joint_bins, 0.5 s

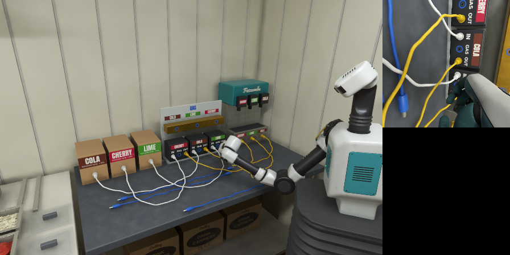R joints 33 -2 86 -50 -87 -9, 529 -369 83, -29 -68 -67, 94 -33 -7, 11, tips 17 28 106, 17 66 108, 6 43 74, -10 40 66, -22 39 59. Torso joints 298. Base. Camera 281 941 753, 33 -88 -35, -94 -35 0

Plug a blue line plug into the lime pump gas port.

140 119 84 94 103 199 31 128 128 128 128 128 128 128 128 128 128 128 128 128 128 128 128 128 128 128
